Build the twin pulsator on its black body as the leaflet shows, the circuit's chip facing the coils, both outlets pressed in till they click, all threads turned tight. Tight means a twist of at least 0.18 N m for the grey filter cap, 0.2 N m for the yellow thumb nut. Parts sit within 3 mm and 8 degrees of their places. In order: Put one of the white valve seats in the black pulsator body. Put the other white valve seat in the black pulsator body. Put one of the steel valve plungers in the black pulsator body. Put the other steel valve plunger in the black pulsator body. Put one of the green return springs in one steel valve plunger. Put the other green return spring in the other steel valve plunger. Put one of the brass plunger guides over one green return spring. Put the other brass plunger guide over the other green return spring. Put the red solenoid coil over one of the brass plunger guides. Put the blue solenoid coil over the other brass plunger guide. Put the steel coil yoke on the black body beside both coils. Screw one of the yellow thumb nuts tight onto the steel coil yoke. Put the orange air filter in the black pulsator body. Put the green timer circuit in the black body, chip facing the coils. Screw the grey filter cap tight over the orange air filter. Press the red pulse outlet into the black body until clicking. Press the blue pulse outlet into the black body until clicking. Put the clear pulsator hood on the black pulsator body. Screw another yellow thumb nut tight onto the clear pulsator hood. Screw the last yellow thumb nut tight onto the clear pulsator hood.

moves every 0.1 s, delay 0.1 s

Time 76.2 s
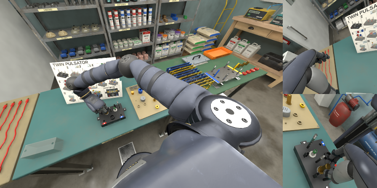C551 R441634326503600502583499445010t515534625i524561625m507558625r489543556l478542551e489559335 L367564291500600500563500423096t515512623i521394624m504394625r487393622l472396602e373560205 E461551

hold
Rt502508498i499495499m500498499
Rt500503500i500498500m500499500
Rt500499500i500501500m500501500
Rt500498500i500502500m500502500
Rt500497500i500503500m500504500
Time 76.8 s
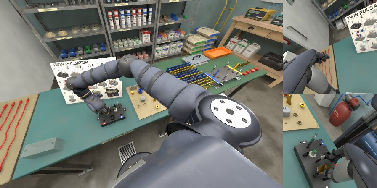C551 R441634326503600502583499445013t515533625i524562626m507559625r489543556l478542551e489559335 L367564291500600500563500423096t515512623i521394624m504394625r487393622l472396602e373560205 E461551

Rt500496500i500504500m500505500
Rt500494499i500505499m500506500r500500503l501498503
Rt500496499i500502499r500499504l500499503
Rt500498499r501498507l500499504
Ri500499500r500499504l501500502
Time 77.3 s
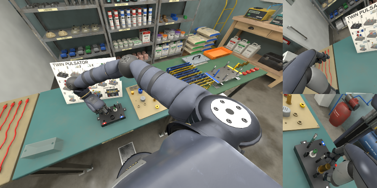C551 R441634326503600502583499445024t515527625i524567625m507565625r490542559l478540554e489559335 L367564291500600500563500423096t515512623i521394624m504394625r487393622l472396602e373560205 E461551

R500498500r500501503l501500502
R500487500r500500502l501500502
R502473500r500500502
R509465501l500500502
R518466501r500500502e519473514
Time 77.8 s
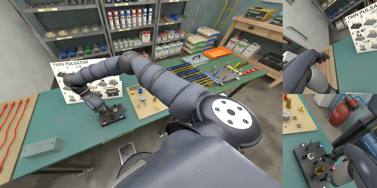C551 R442624326502600502583499445023t515528624i524566625m507566625r490541564l478540557e492553337 L367564291500600500563500423096t515512623i521394624m504394625r487393622l472396602e373560205 E461551

R533481503
R547498505r500499501l500499501
R554507506499501500500
R554508507l501499501
R554508508
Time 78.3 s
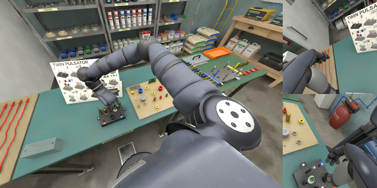C551 R465622329502600502583499444023t515528624i524566625m507566625r490540566l478539559e513546349 L367564291500600500563500423096t515512623i521394624m504394625r487393622l472396602e373560205 E461551

R553508509499500500500
R552508512
R550508516
R550508521
R549508523499500499500e545500501
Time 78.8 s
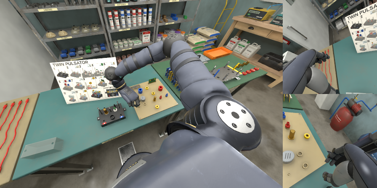C551 R493626337501600501583499444023t515528624i524566625m507566625r490540566l479539559e540546354 L367564291500600500563500423096t515512623i521394624m504394625r487393622l472396602e373560205 E461551

R547508525e543499498 Le500499499
R545508527e539500496
R545508529500501500500e541502493
R543507530e537500492
R538510525
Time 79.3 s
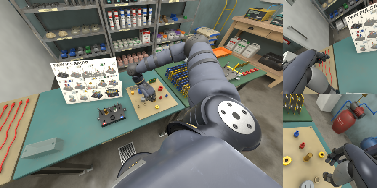C551 R518630351501600499582499443023t515528624i524566625m507566625r490540566l479539559e562546352 L367564291500600500563500423096t515512623i521394624m504394625r487393622l472396602e373560205 E461551

R529511519
R516509510500500499500
hold
hold
hold
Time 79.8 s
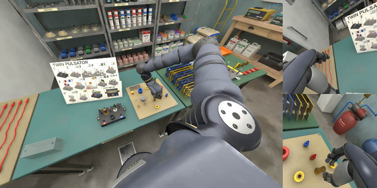C551 R525634357501600499582498443023t515528624i524566625m507566625r490540566l479539559e567548350 L367564291500600500563500423096t515512623i521394624m504394625r487393622l472396602e373560205 E461551

hold
R501500500
R500503501
R500509501
R500513501
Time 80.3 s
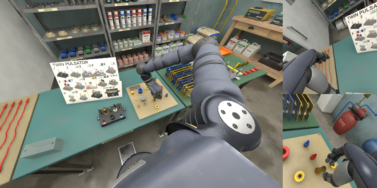C551 R525635357502600499582498443023t515528624i524566625m507566625r490540566l479539559e566548351 L367564291500600500563500423096t515512623i521394624m504394625r487393622l472396602e373560205 E461551

R500515500
R500511500
R500505500
R500501500
hold
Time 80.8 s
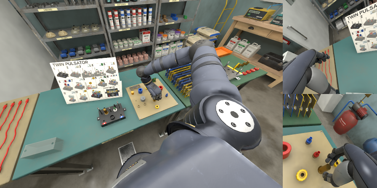C551 R525640357502600499582498443023t515528624i524566625m507566625r490540566l479539559e564551351 L367564291500600500563500423096t515512623i521394624m504394625r487393622l472396602e373560205 E461551

hold
Rt500505500i500496500m499495500
hold
Ri500496500m500495500
Rt500504500i500496500m500495500
Rt500504500i500496500m500495500
Rt500502500i500495500m500495500
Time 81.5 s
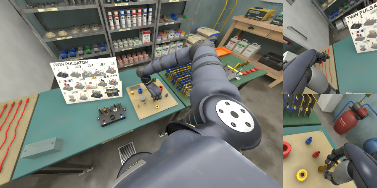C551 R525640357502600499582498443012t515533624i524561625m506559626r490540566l479539559e565551351 L367564291500600500563500423096t515512623i521394624m504394625r487393622l472396602e373560205 E461551

Rt500503499i499499500m500499499
Rt501507498i499498499m500498498r500500498l500500499
Rt501512496i499496498m500496497r500500497l500500497
Rl501500497
R499493499t501511497i499494498m500494498r500500497
